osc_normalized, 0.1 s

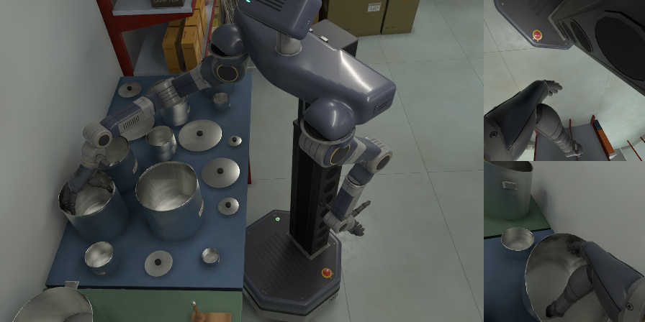R 635 -268 961, 0 18 -98, 100 0 0, 96, tips 15 -21 118, 21 115 119, 4 115 120, -13 115 117, -28 112 96. L -209 193 646, -98 -1 -19, -19 0 98, 96, tips 15 21 118, 21 -115 119, 4 -115 120, -13 -116 117, -28 -113 96. Base. Camera 604 682 2051, -32 -55 -77, -82 57 -7

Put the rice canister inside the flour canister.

[-0.001, -0.002, -0.013, 0.000, 0.000, 0.000, -1.00, 0.000, 0.000, 0.000, 0.000, 0.000, 0.000, 0.000, 0.000, 0.000, 0.000, 0.000, 0.000, 0.000, 0.000, 0.000, 0.000, 0.000, 0.000, 0.000, 0.000, 0.000, -1.00, 0.000, 0.000, 0.000, 0.000, 0.000, 0.000, 0.000, 0.000, 0.000, 0.000, 0.000, 0.000, 0.000, 0.000, 0.000, 0.000, 0.000, 0.000]
